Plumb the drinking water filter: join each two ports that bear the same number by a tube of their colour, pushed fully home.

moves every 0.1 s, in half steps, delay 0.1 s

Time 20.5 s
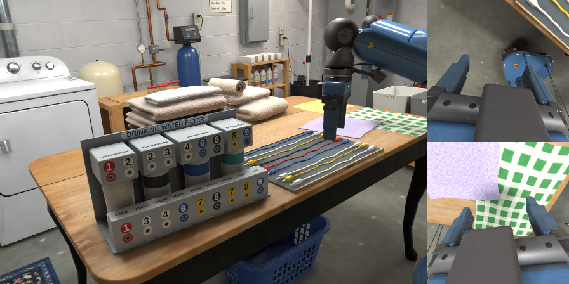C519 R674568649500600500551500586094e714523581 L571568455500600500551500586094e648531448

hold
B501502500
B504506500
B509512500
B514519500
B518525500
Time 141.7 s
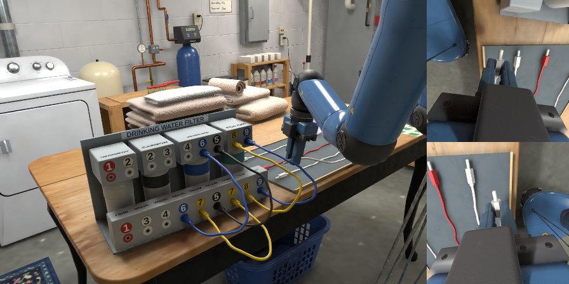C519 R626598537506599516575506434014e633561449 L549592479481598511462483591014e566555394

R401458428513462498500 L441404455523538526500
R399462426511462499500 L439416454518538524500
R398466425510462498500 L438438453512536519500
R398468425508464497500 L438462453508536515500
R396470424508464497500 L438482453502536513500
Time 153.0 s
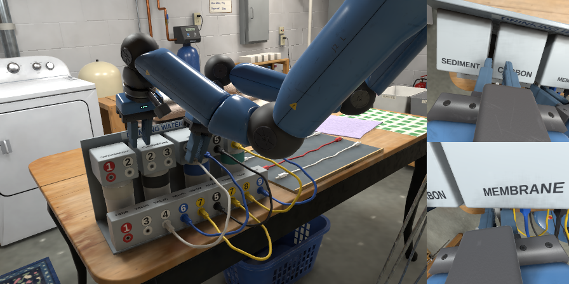C519 R482580451466594491580534549014e579543452 L451565447482594530585500552021e523543391

hold
hold
R492498515503502503500 L501512499
R487498521 L501524496499500499500
R484498526 L500520497
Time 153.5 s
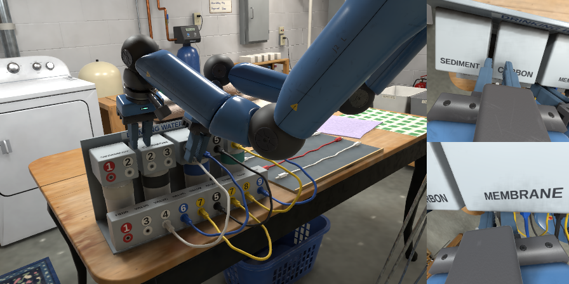C519 R481580451466594491580534549014e579543452 L451566447482594530585500552021e524544391

R482496529503504505500
R482498529
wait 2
R486496525
hold
R490498518506502503500
R495500509504502501500
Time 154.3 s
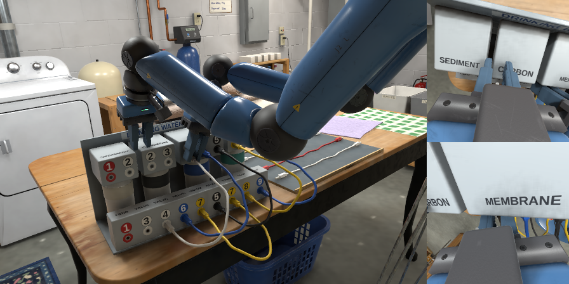C519 R481580452466593490580535549014e578542453 L451566447481593531585500552021e524544390

R500500500500500500500
R503502494 L499516501
R504502493
R505502494500498497500
hold
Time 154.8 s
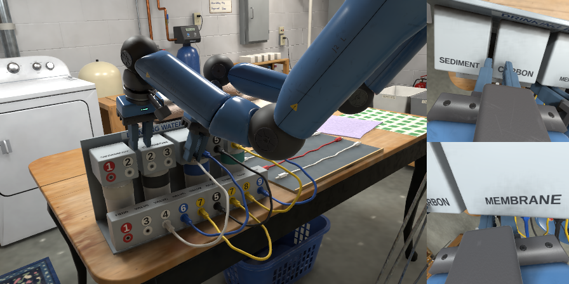C519 R481580452465593491580535549014e579543452 L451567447482594530585500552021e523544391

hold
R501502499499500499510 L497500503
R499502501499500499508 L499486501
L499484501
hold
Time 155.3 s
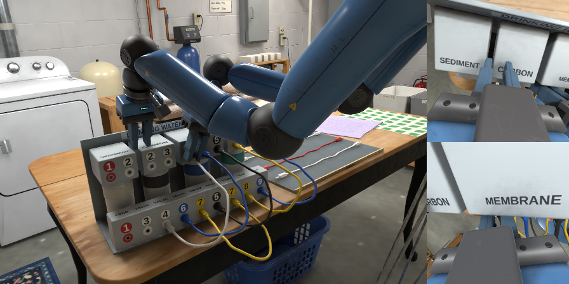C519 R481580453466593491580534549020e579543452 L451565447483594529585500552021e523543391

hold
R503496500
R507488498
R510474498503502503500 L500498500501500501500
R513456498513506509500 L501496501507500504500
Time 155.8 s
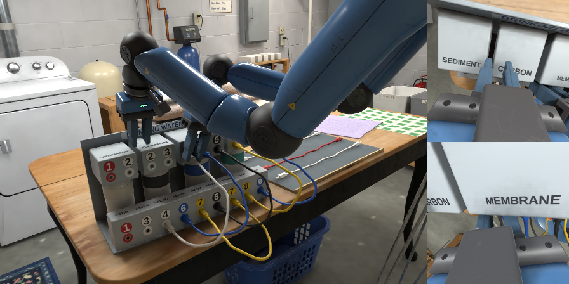C519 R481579452466594490580534549022e579543452 L451565447482594529585500552021e523543391

R518442500521510516500 L504494501513498509500
R529436510525514520500 L514488505516496512500
R545438524527518518500 L526484513516494512500
R566450546522520514500 L541482523513490509500
R583466563515520510500 L556484531512486505500
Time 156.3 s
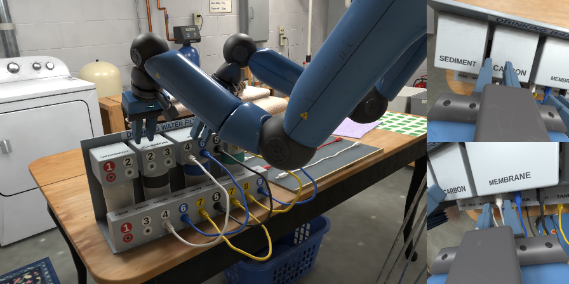C519 R490563456452587514581537547022e591550448 L455562449473587540583501555021e531549387

R596484575506520505500 L564488536507484501500
R605494580499518501500 L569492537504480498500
R608500580496518499500 L570496538504478496500
R607506579494520497500 L572498537504478496500
R605516578496520496500 L570498536504476496500
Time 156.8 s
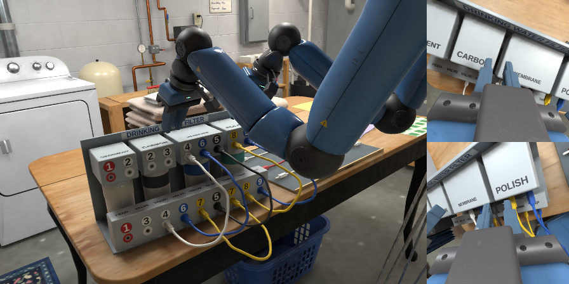C519 R517559476453584525586539532022e611558453 L473559459466585540572497569021e543553389

R605524578496520496500 L567500536505474494500
R605536578491522495500 L567500536507474495500
R604544576490522494500 L567500536508474494500
R602548575490522491500 L567500536509472492500
R601550574488522489500 L566500534509470492500
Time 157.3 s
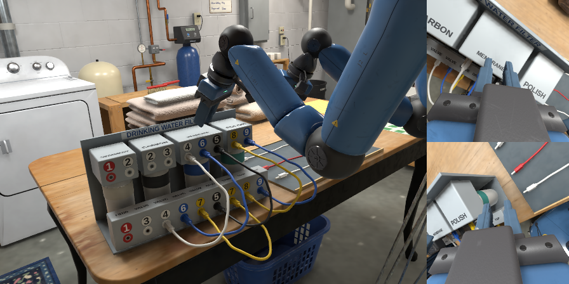C519 R543567495460588527592537514022e626561452 L490559468461585536554490583021e550554391

R601552574485524487500 L566500534509470492500
R601552574485524487500 L566500534511470491500
R602550575485526487500 L566500534512468489500
R605550575486530485500 L566500535512466489500
R602550575486532485500 L566500534515466489500
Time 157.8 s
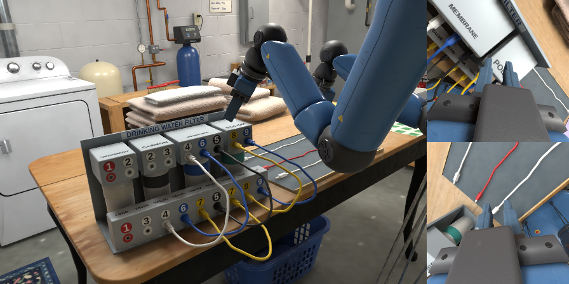C519 R573582517477595521595526486022e632561450 L510559478457585532523476594021e558553397

R602550575486532485500 L567502536516466488500
R599548572489532485500 L564514533515466486500
R593548570491534486500 L561528533513468485500
R589544566492534488500 L557552532508470483500
R584540562494532489500 L553576528499472477500
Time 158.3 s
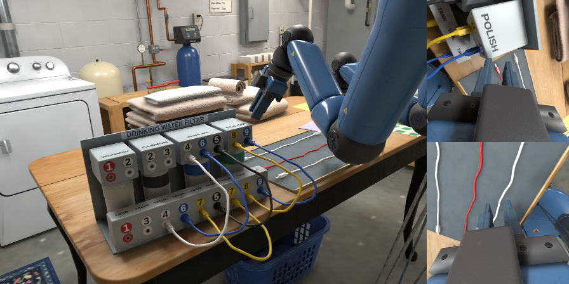C519 R600595537494599514588512455022e630560458 L528564488458586529489463592021e563552402

R578538559495530493500 L551600524488474471500
R573536557495530493500 L550614525481476467500
R570534554495530493500 L547616523477476469500
R568532550497528495500 L545612521477474469500
R559528542497524495500 L539598519481474473500
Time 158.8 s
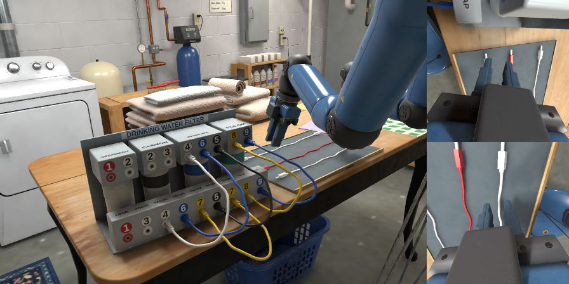C519 R619604551503599509574504433022e630559467 L540590494475596509461481590021e563547410

R547522534498520496500 L531578517486478480500
R533514524500514497500 L522554511492486488500
R519508514499508499500 L513530506498492493500
R509502505499504499500 L507514501500496497500
hold
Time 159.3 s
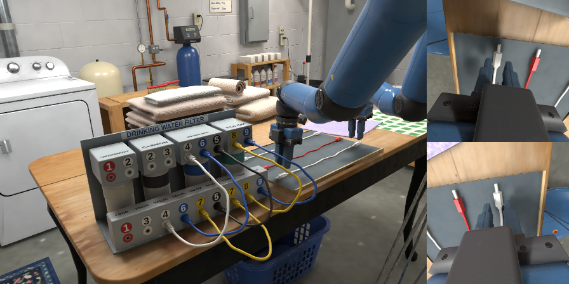C519 R631610559507600506562500422022e632557476 L548609498491599494445500583021e562538423

hold
hold
hold
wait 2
R499500499
hold
